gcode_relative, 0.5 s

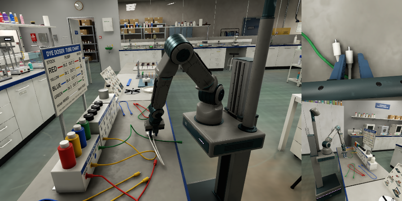R 372 -94 16, -1 -41 -91, -100 3 0, 25. Base. Camera 581 835 599, -20 -91 -35, -97 22 -3

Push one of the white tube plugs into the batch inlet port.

G91 G1 X0.0 Y0.0 Z0.0 A0.0 B0.0 C0.0 S0.0
